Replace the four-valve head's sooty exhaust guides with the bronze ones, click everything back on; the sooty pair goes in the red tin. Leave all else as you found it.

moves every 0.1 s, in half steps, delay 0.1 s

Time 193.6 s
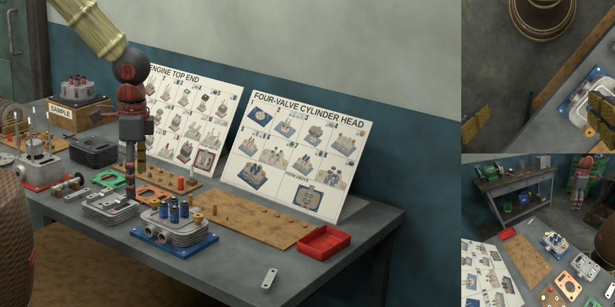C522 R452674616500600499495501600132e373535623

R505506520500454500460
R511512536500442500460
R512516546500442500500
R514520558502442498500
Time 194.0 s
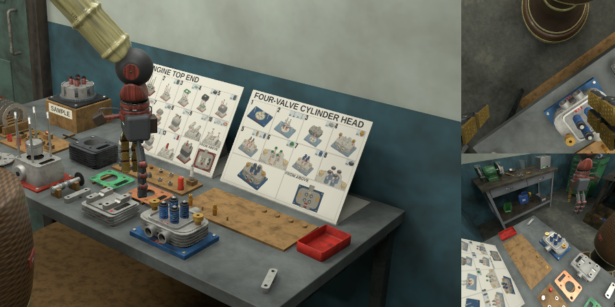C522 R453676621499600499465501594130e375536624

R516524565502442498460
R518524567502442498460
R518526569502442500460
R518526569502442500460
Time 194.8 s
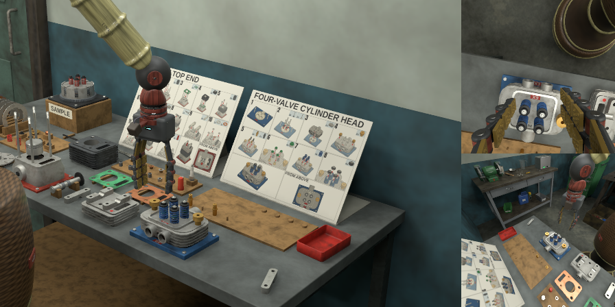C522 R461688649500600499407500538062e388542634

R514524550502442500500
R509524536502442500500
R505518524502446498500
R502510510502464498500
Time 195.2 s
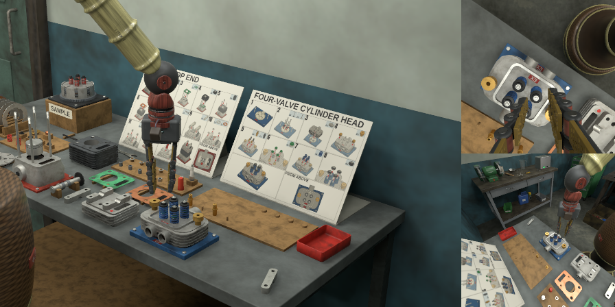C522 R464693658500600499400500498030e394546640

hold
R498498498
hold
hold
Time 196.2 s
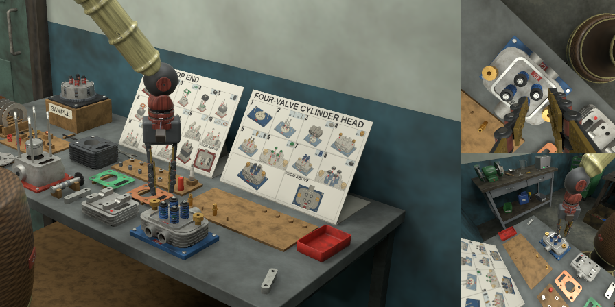C522 R464694659500600500401500487030e395547640

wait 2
R500502498
R504510498502500500500
R504532498
R502550498
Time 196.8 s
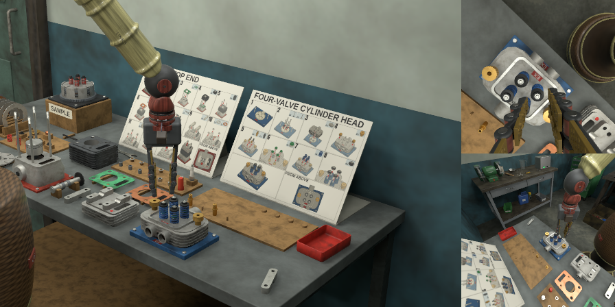C522 R465696659500600500401500487030e396547640

R498554498
R498542498
R496526498
R496516498
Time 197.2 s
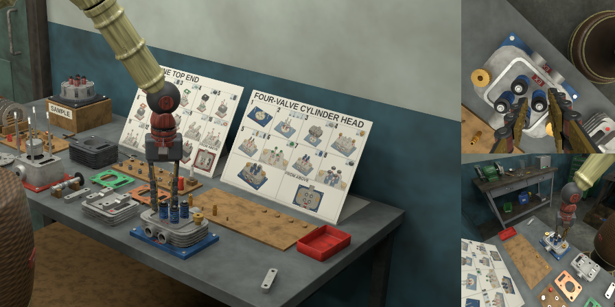C522 R465706659500600500401500487030e402552642

R498506498
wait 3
R498496498500500500470
hold
hold
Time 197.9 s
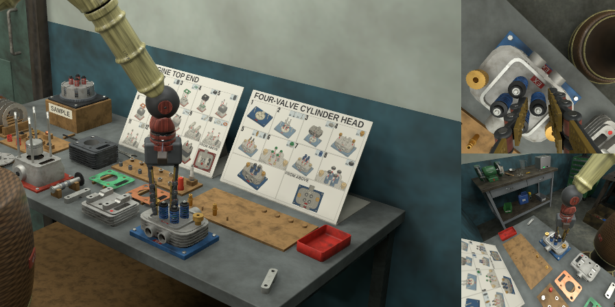C522 R465708659500600500401500487030e404554642

hold
hold
hold
hold
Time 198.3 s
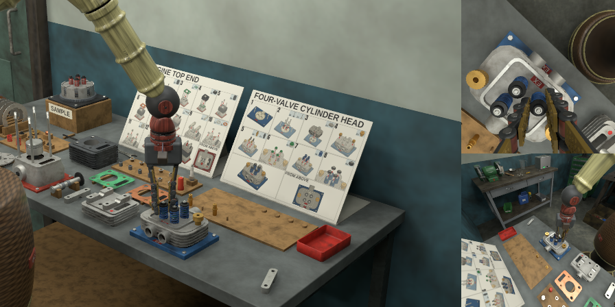C522 R465708659500600500401500487022e404554642

hold
hold
hold
R498494498
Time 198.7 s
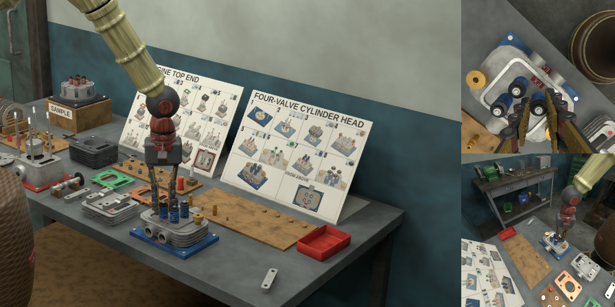C522 R465708659500600500401500487021e404554642

R498490498
R498484500
R498480500
R498470498
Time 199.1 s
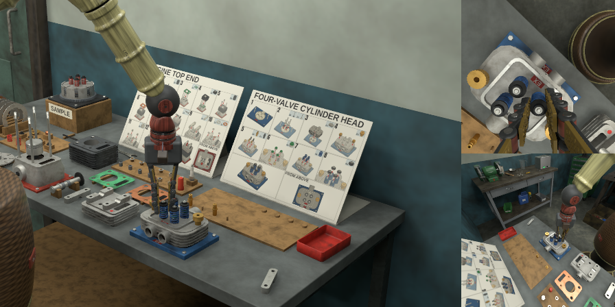C522 R465707659500600500401500487021e403554642

R496460498
R496452498
R498438498
R511440516500508502500
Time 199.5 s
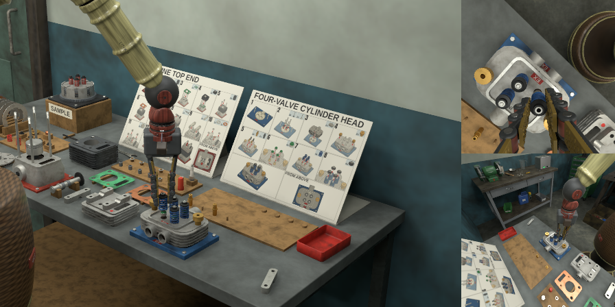C522 R464701659500600500401500487021e399550641

R528456549500522502500
R545486582500534502500
R555512598500538500500
R555530598500538500500
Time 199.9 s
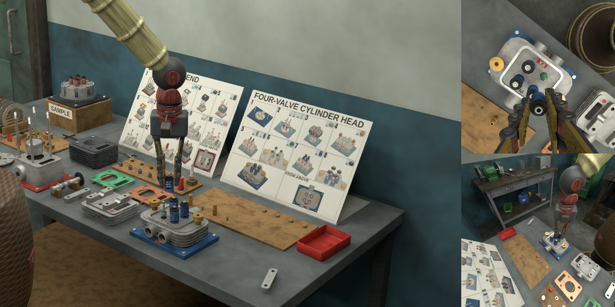C522 R470692668500600500400500501021e399549644

R553538594502536498500
R551542592502536498500
R549548590502538498500
R547554588502538498500
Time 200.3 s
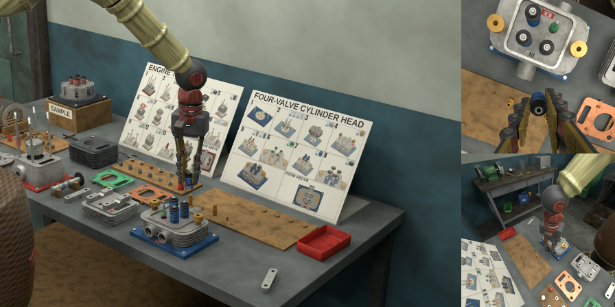C522 R481700688499600499403499526021e410559656

R543560579502538498500
R534560563502538498500
R525556545502538498500
R513546522502530498500
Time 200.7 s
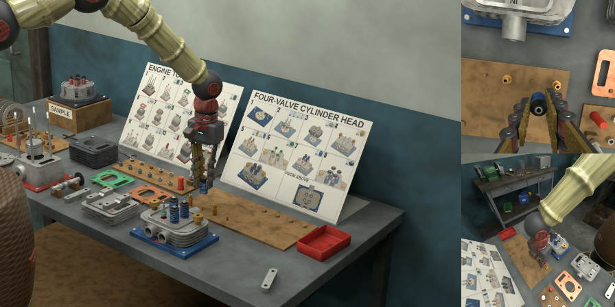C522 R490712704499600499414500551021e420573667

R504532506
R498518498
R498510498502500498500
R498506498
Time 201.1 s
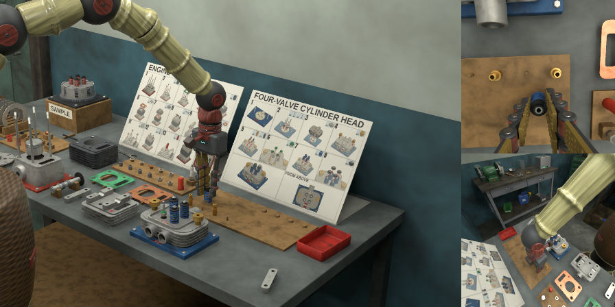C522 R492720707499600500421500562021e423580669

R498504498
hold
hold
R498500498500500500510
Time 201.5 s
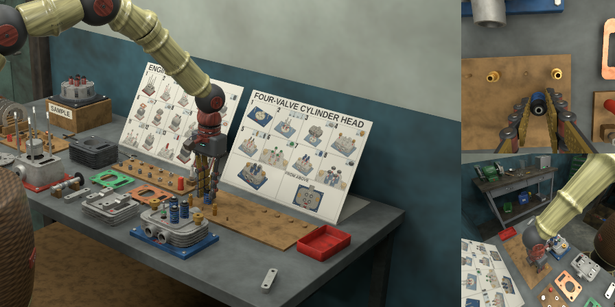C522 R492721707500600500421500562021e423580670

R498500498500500500508
hold
hold
hold
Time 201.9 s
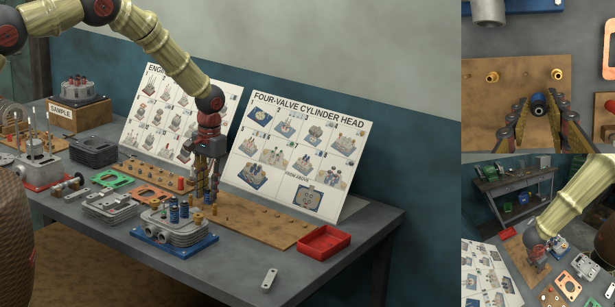C522 R492722707500600500421500562031e423581670

hold
R496490498
R498480498
R498464498
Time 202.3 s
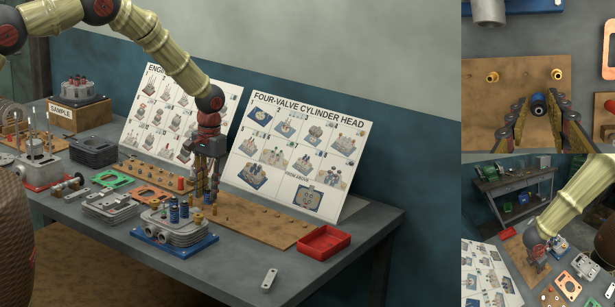C522 R492721707500600500421500562029e423580670

R498448498
R492438486
R485434461
R476438433
